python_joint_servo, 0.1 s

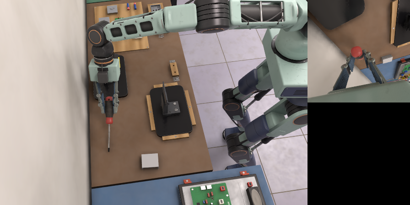R joints -21 70 -38 55 65 74 68, 689 173 886, 0 43 -90, -100 0 0, 31. Torso joints 387. Base. Camera 497 722 1809, 3 -52 -85, -100 -2 -2
arm.servo_j([-0.363, 1.227, -0.664, 0.953, 1.140, 1.284, 1.196])
arm.gripper.move(0.031)
torso.move(0.387)
base.move(0.000, 0.000, 0.000)

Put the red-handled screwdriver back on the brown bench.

arm.servo_j([-0.342, 1.268, -0.648, 0.953, 1.144, 1.248, 1.162])
arm.gripper.move(0.000)
